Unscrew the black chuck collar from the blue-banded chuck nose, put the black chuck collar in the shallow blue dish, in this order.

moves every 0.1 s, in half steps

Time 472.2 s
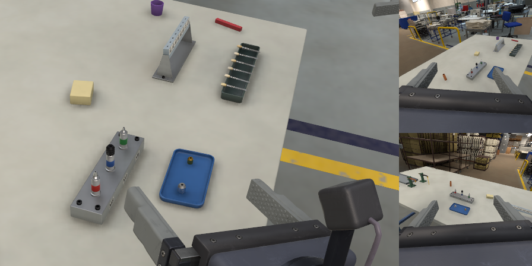C539 R582587430402515484482483597110e673522396 L507578328454520587588523541110e598524291

L500500500500500500496
L495504515494504503500
L487512537485510507488
L478522568471518517500
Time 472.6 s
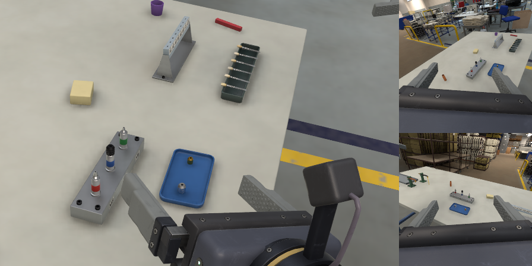C539 R582587430402515484482483597110e673522396 L505580334458525587589530535100e596524291

L471532595458526524481
L468538607453534531500
L466544610449542535491
L468544604449546537500
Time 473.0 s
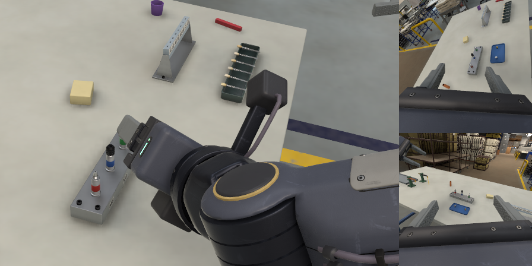C539 R582587430402515484482483597110e673522396 L498589357473548584583556495080e582522288

L469544599449550539492
L470542591453552539500
L474542583457554536492
L477540575459558536500
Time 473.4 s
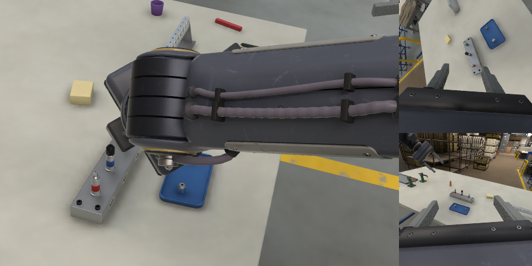C539 R582587430402515484482483597110e673522396 L492599377488569571553565445064e558522292

L477540571459560536492
L478540564463562536500
L480540560465564533492
R502498498 L481540554467566531500
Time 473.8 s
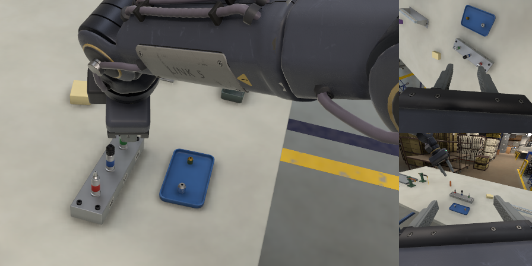C539 R582587430402515484482483597110e673522396 L487608391498585552502552415048e538527303

L483540550469568529492
L484540544470568527500
L486540540472570525492
L487540537472570523500
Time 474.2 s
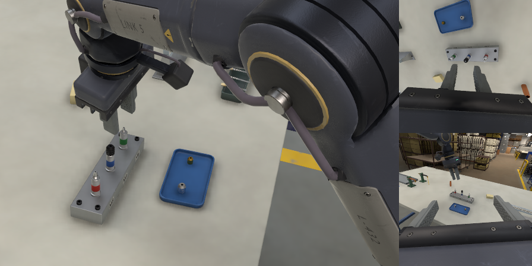C539 R582587430402515484482483597110e673522395 L483617400503595531448528419032e524535318

L487540533474570521500
L487542531476574518500
L489544527477574514500
L490544521477570512500
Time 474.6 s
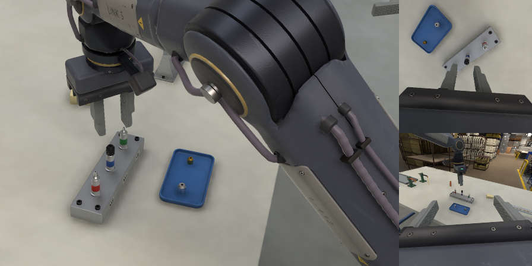C539 R582587430402515484482483597110e673522395 L480626407503599511410508456032e516545333

L492538517481562510500
L495530513487550507500
L497522506490536505500
L498512502494522503500
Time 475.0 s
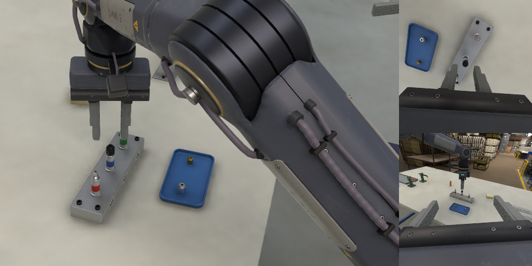C539 R582587430402515484482483597110e673522395 L479633410500600500401500489032e513552342

L500504500
hold
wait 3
L502498498
L502496496
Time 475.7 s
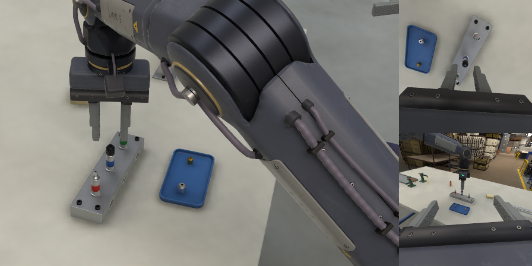C539 R582587430402515484482483597110e673522395 L479633410500600500401500490032e513552343

hold
L502498498
hold
hold
L502510498
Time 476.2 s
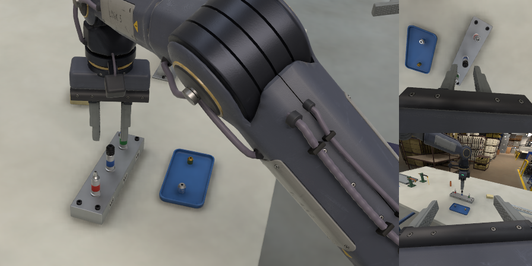C539 R582587430402515484482483597110e673522395 L479633410500600500401500490032e513552342

L502522498500500500496
L500528498
L500526500500500500492
L502520500
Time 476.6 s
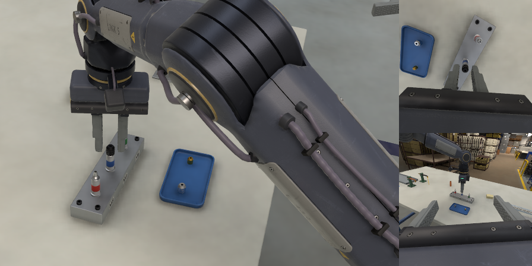C539 R582587430402515484482483597110e673522395 L479639410500600500401500490024e512554343

L502512500e492510499
L502506498
L502502498500502500476
hold
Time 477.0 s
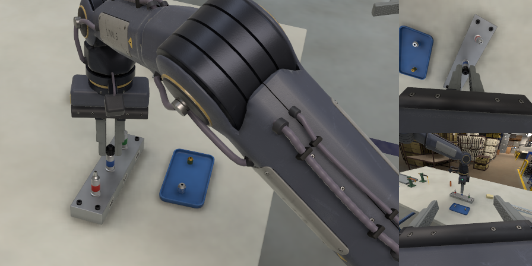C539 R582587430402515484482483597110e673522395 L479641410500600500400500491013e511555343

L500498498500504502500
hold
hold
L502498498500454500500
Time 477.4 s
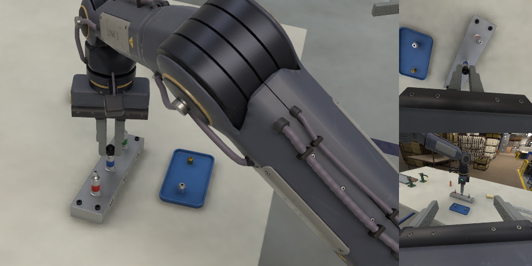C539 R582587430402515484482483597110e673522395 L479641410500600500401500489013e511555343

L502498498500408500500
L500498498500390500500
L500498498500390500500
L500498498500392500500
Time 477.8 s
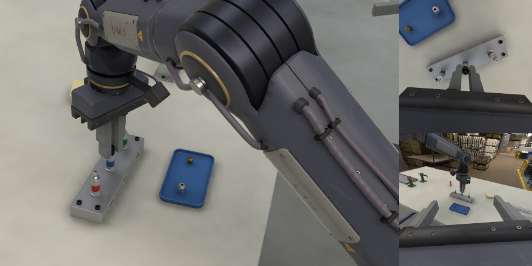C539 R582587430402515484482483597110e673522395 L479640410500600500440500420013e515552346

L500498498500392500500
L500498498500392500500
L500498498500388500500
L500498498500390502500e515494513
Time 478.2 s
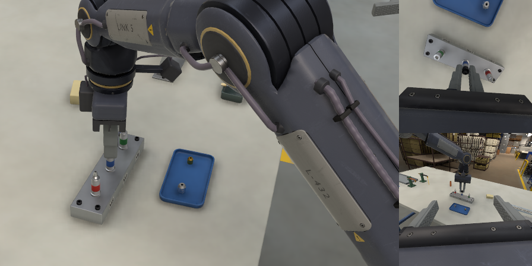C539 R582587430402515484482483597110e673522395 L479640410500600500517500402013e519550350

L500498496500392502500
L500498496500388500500
L500498496500390500500
L500498496500392500500
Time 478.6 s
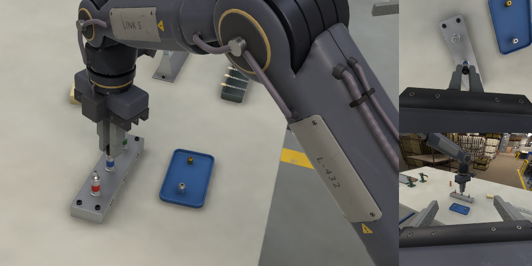C539 R582587430402515484482483597110e673522395 L479640410500600501585500447013e523549353

L500498496498392500500
L500498496498392500500
L500498496500396500510
L502498496500434500509
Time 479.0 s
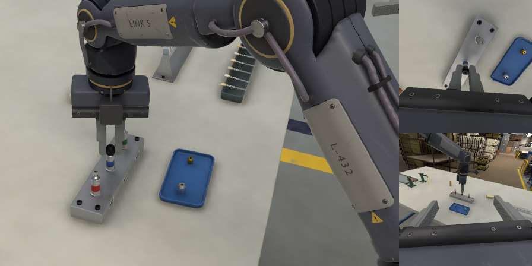C539 R582587430402515484482483597110e673522395 L479640410500600501598500520013e527548357

L502498496498474500500
hold
L502498496500508500500
L502498498500548500500
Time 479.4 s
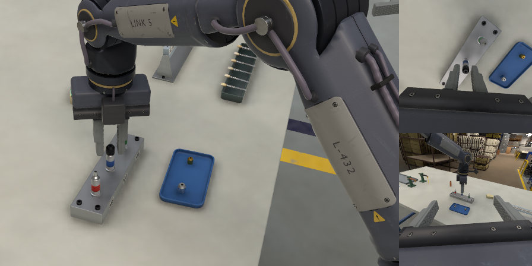C539 R582587430402515484482483597110e673522395 L479640409500600500598500519022e528548358

L502500498500588500500
L500500498500606500500e474506478
L500498498500612500500
L500498498500612500500
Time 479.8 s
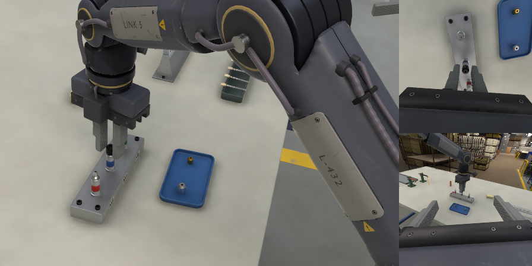C539 R582587430402515484482483597110e673522395 L479640410500600500582500443022e523549354

L502498500500612500500
L502498500500610500500
L502498498500610500500
L502500498500612500500
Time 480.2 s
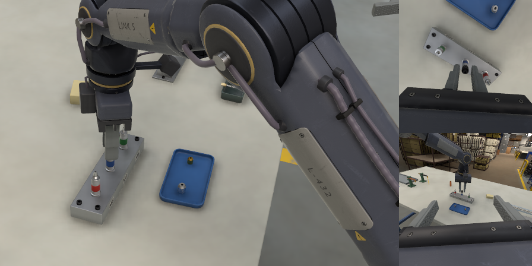C539 R582587430402515484482483597110e673522395 L479640410500600500524500403022e520550350

L502500498500612500500
L500498498500608500500
L500498498500610500500e476514482
L502498500500610500500
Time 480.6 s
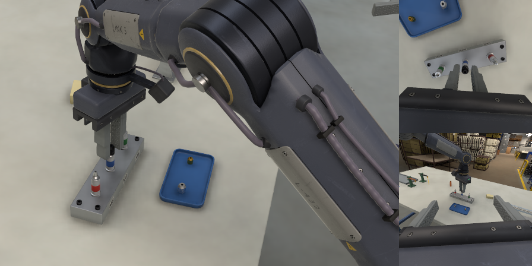C539 R582587430402515484482483597110e673522395 L479640410500600500435500424022e515552346

L502500498500612500500
L502500498500612500500
L500498498500612500500
L500498500500610500500
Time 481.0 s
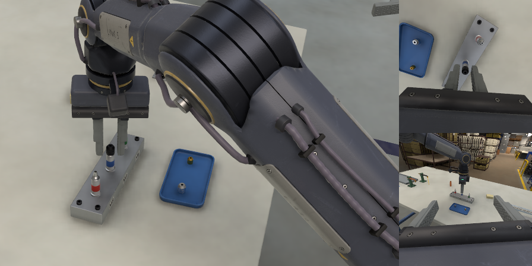C539 R582587430402515484482483597110e673522395 L479640410500600500400500497022e512555343

L502498498500612500500
L502498498500610500500
L502498500500612500500
L502500500500610500500e483522488
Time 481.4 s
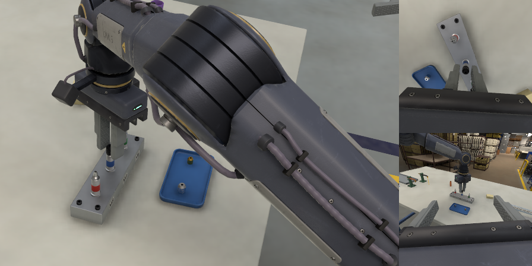C539 R582587430402515484482483597110e673522395 L479640410500600500431500573022e509557341

L502500498500610500500
L500498498500610500500
L500498498500610500500
L502500498502610500500
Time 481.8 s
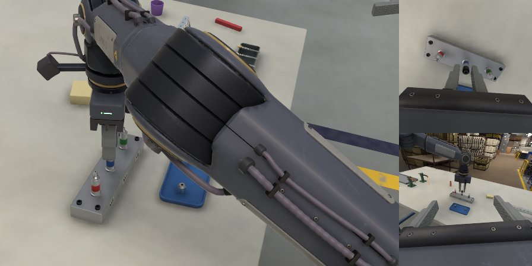C539 R582587430402515484482483597110e673522395 L479640410500600500508500600022e505561339

L502500498502612500500
L502498500500610500500
L502498500500606500478e487520493
L500498498500568500500
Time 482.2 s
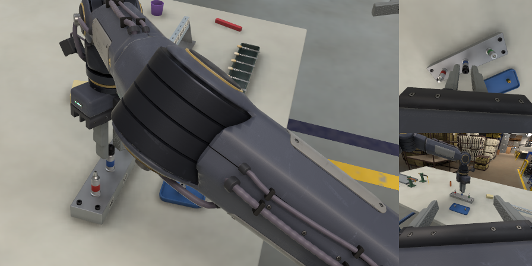C539 R582587430402515484482483597110e673522395 L479640409500600500575500566022e503565337

L500498498500526500500
L502498500
hold
hold
hold
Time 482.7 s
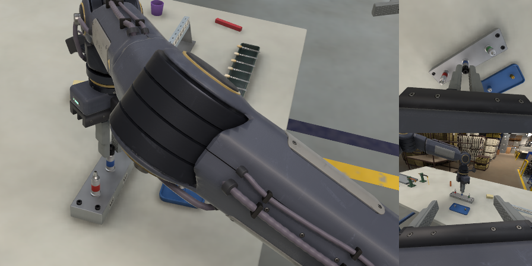C539 R582587430402515484482483597110e673522395 L479640410500600500578500562013e503565337

hold
L500498498500454500500
L500498498500408500500
L500498498500392502500
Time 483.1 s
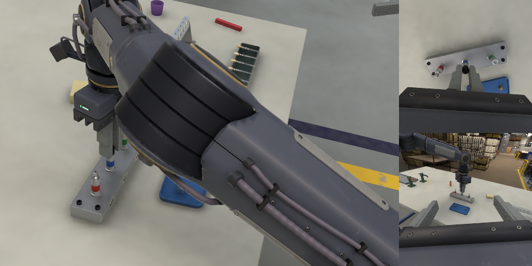C539 R582587430402515484482483597110e673522395 L479640410501600500545500589013e504564337

L500498498500390502500
L500498498500388500500e509488507
L500498498500390500500
L500498496500390500500
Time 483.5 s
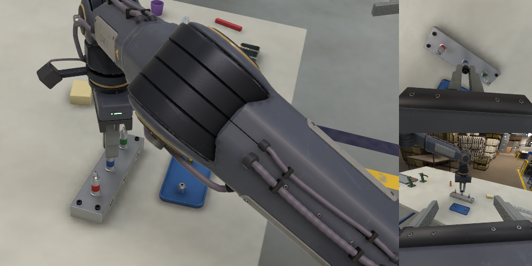C539 R582587430402515484482483597110e673522395 L479640410500600501464500593013e506560339

L500498496498388500500
L500498496498386500500
L500498496498388500500
L500498496500388500500
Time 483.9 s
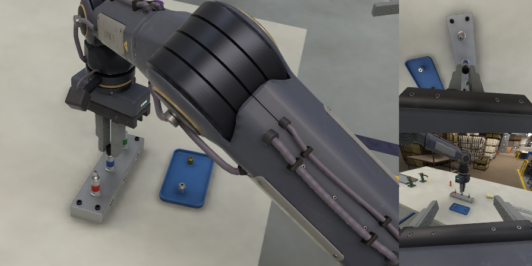C539 R582587430402515484482483597110e673522395 L479640410500600500407500536013e509557342

L502498496498388500500e513490511
L502498496498390500500
L502498496500390500500
L502498496500388500500
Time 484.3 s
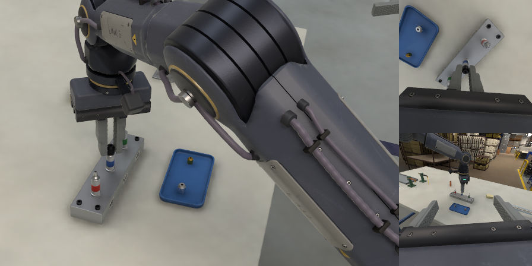C539 R582587430402515484482483597110e673522395 L479640410500600501411500454013e513554344

L502498496498388500500
L502498496498390498500
L502498496500390498500
L502498496500390500500
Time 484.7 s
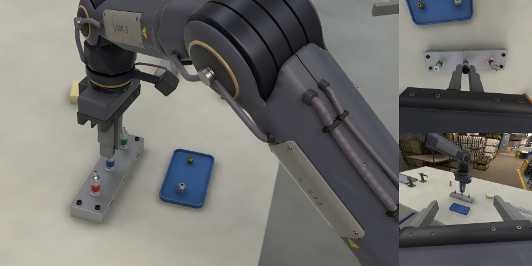C539 R582587430402515484482483597110e673522395 L479640410500600500474501403013e517551347

L502498496500388500500e513494515
L502498496500390500500
L502498498500386500500
L502498498498388500500
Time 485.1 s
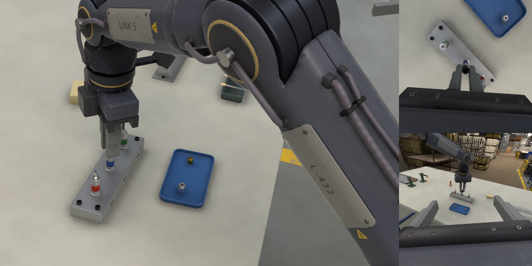C539 R582587430402515484482483597110e673522395 L479640410500600500554500416013e520549351

L502498498500388500500
L502498498500388500500
L502498498500388500500
L502498498500392500500
